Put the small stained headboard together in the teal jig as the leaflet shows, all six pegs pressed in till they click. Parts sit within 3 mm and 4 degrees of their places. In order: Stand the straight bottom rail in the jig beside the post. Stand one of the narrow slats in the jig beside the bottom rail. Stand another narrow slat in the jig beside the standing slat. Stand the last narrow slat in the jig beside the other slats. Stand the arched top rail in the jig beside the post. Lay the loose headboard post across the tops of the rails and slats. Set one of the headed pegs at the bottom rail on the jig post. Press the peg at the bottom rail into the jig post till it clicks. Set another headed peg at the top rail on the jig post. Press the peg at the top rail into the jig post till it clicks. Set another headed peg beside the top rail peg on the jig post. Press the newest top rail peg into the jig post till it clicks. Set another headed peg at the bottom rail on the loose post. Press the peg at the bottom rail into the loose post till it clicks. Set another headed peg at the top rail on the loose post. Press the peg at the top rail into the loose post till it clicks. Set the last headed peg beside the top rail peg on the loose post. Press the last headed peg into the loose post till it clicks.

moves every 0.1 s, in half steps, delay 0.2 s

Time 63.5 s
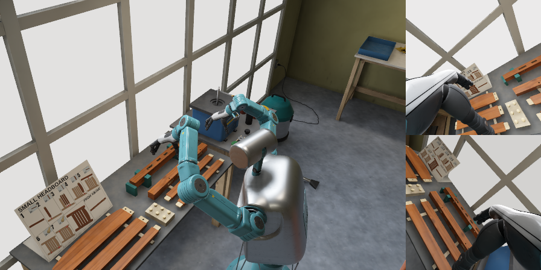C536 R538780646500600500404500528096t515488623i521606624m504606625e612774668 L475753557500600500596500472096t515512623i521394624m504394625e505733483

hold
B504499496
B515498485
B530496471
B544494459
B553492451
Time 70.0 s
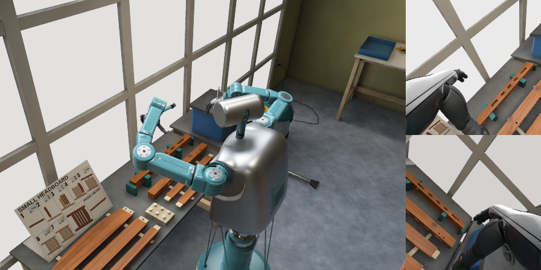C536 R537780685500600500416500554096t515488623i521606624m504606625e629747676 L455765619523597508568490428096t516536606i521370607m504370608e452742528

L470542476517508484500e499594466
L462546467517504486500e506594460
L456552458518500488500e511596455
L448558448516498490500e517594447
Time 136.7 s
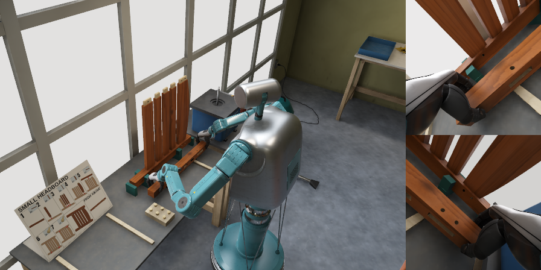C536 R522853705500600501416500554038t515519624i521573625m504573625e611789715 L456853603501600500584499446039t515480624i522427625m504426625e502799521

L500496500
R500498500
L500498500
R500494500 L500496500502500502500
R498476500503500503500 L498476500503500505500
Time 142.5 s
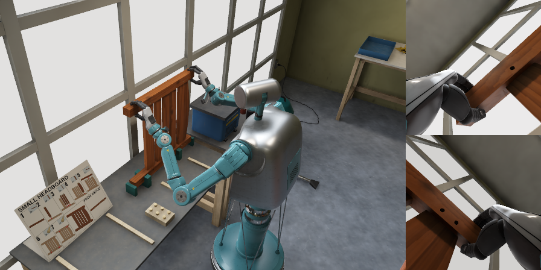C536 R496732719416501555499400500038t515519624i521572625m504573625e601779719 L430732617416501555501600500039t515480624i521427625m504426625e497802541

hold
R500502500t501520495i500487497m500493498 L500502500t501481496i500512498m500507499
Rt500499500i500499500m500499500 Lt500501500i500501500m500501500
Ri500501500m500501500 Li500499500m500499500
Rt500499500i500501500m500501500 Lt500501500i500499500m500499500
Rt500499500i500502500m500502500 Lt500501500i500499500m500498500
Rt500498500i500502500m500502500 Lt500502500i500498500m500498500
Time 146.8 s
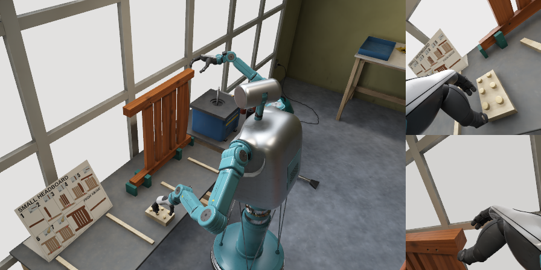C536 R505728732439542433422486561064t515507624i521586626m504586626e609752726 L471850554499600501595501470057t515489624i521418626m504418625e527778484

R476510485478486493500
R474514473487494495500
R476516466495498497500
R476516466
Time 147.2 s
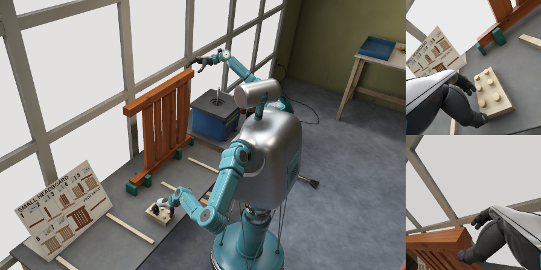C536 R500730729449534421416500554064t515507624i521586626m504586626e601752725 L471851554500600501595501469057t515489624i521418626m504418625e526778484

R479514470
R482512473
R487510478
hold
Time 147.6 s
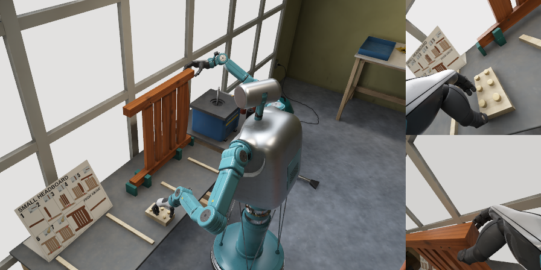C536 R496733722449534421416500554064t515507624i521586626m504586626e599754725 L471851554500600501595501470057t515489624i521418626m504418625e526778484

hold
hold
Le511512502
Re504492501 Le530534506
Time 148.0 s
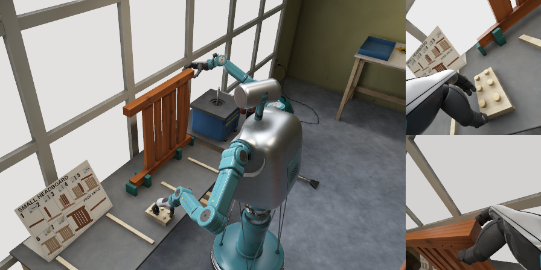C536 R495733721449534421416500554064t515507624i521586626m504586626e599755725 L471851554500600501595501470057t515489624i521418626m504418625e526778484

Le545550511
Le551558518
Le552558523
Le551558528
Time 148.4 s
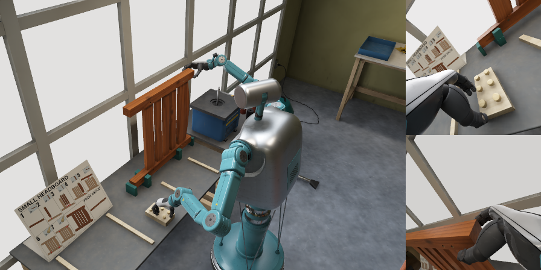C536 R495733721449534421416500554064t515507624i521586626m504586626e600754725 L471851554500600501595501470057t515489624i521418626m504418625e534787486

Le550558534
Le540548532
hold
hold
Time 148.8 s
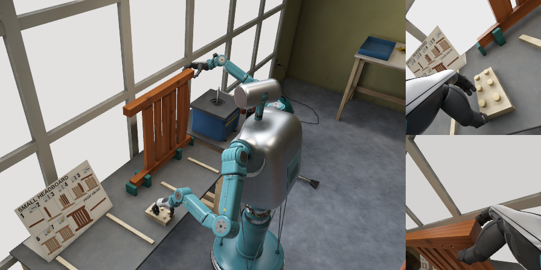C536 R495733721449534421416500554064t515507624i521586626m504586626e600754725 L471851554500600501595501469057t515489624i521418626m504418625e544799492

hold
Rt500505500i500496500m500495500 Lt500495500i500505500m500505500
hold
Rt500505500m500495500 Li500505500m500505500
Rt500504500i500496500m500494500 Lt500497500m500501500
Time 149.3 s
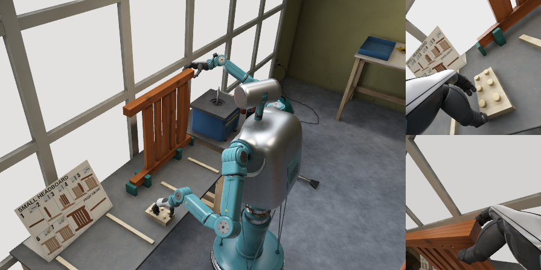C536 R495733721449534421416500554058t515510625i521583626m504583626e600754725 L471851554500600501595501469050t515486624i521421626m504421625e545799493

Rt500504500i500496500m500494500 Lt501486498i500509499m500505499
Rt500504500i500495500m500494500 Lt500499500i500502500m500501500
Rt500504500i500495500m500494500 Lt500501500i500498500
Rt500504500i500494500m500494500
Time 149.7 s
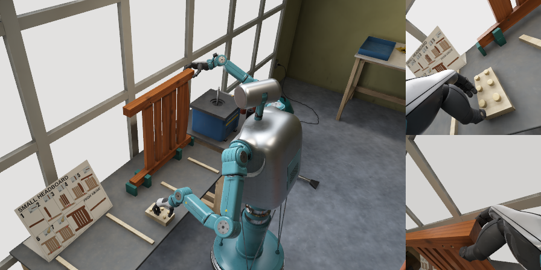C536 R495733721449534421416500554048t515515625i521579626m504576626e600754725 L471851554500600501595501470036t516477624i521428625m504425625e545799493

Rt500504500i500494500m500499500 Lm500499500
Rt500499500i500494500m500500499 Lt500501500
Rt500501500i500498500m500498499
Rt501515498i500491498m500492498
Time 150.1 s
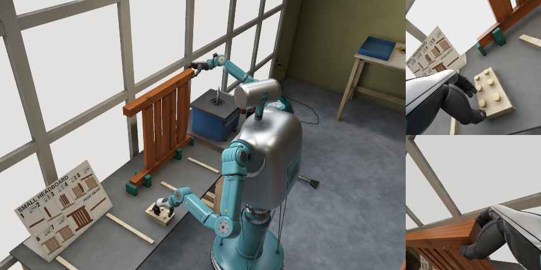C536 R495733721449534421416500554043t515515625i521573626m504574626e600754725 L471851554500600501595501470044t515482624i521424625m504424625e545799493

Rt502531493i500483495m500488497
Rt503540487i499476492m500486496
Ri499477492
R500502500t503539487i499476492m500485495
Ri500475492
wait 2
L500512502498500498500t500497500i500503500m500503500
L500522502t500492500i500509500m500508500
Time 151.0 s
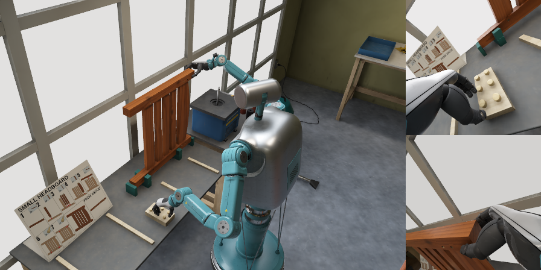C536 R495733721449534421416500554038t515518625i521571625m504572625e600754725 L471851554500600501595501470044t515482624i521423625m504424625e545799493

L500524500498502498500t500488500i500512500m500512500
L500520500t500489500i500513500m500512500
L498512500500500500500t500490500i500512500m500512500
L500506500t500492500i500506500m500505500
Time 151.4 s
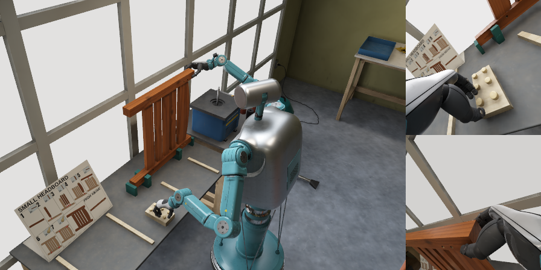C536 R495733721449534421416500554038t515518625i521571625m504572625e600754725 L471855554501600499595499469025t515473624i521433626m504433625e544801494

L500502500t500502500
Lt501490496i499510496m500503498
Lt503476490i499519492m500507496
Lt504466484i499524489m500510495
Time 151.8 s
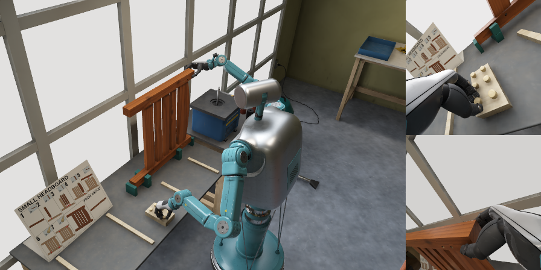C536 R495733721449534421416500554038t515518625i521571625m504572625e600754725 L471856554500600500595499469014t515469625i521439626m504441625e545801494

Lt505468485i499524489
Lt505468485i499526488m501509496
hold
Lt504471487i500525489m501507497
